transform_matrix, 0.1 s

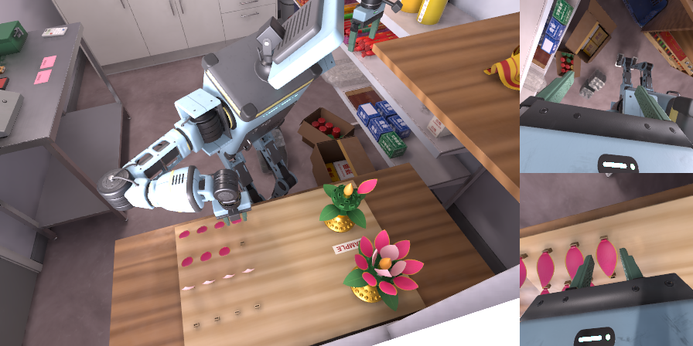R 326 -355 55, 0 0 -100, 43 90 0, 47. L 213 362 341, 0 0 -100, 0 -100 0, 110. Base. Camera 737 -523 890, -49 34 -81, 65 76 -7
right matrix: -0.904 0.428 -0.003 0.326 0.428 0.904 -0.001 -0.355 0.003 -0.002 -1.000 0.055; gripper: 0.047
left matrix: 1.000 0.000 -0.001 0.213 0.000 -1.000 0.000 0.362 -0.001 0.000 -1.000 0.341; gripper: 0.110
base: 0.000 0.000 0.000

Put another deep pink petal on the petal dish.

right matrix: -0.903 0.429 -0.002 0.326 0.429 0.903 0.000 -0.355 0.001 -0.001 -1.000 0.045
